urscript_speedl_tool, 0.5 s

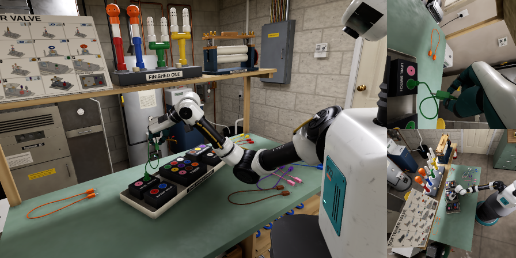R -166 331 820, -24 87 42, -96 -13 -26, 1, tips 15 36 124, 15 61 126, 7 45 63, -10 43 56, -22 42 51. Base. Camera 547, -2 32 95, 100 6 0

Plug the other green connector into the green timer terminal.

speedl(in_tool([-0.019, -0.092, 0.177, -0.06, -0.67, -0.18]), a=5)
rq_move(255)
set_thumb([0.001, 0.000, 0.000])
set_index([0.000, 0.002, 0.000])
set_middle([0.000, 0.000, 0.002])
set_ring([0.000, -0.001, 0.002])
set_little([0.000, 0.000, 0.002])
set_base([0.000, 0.000, 0.000])
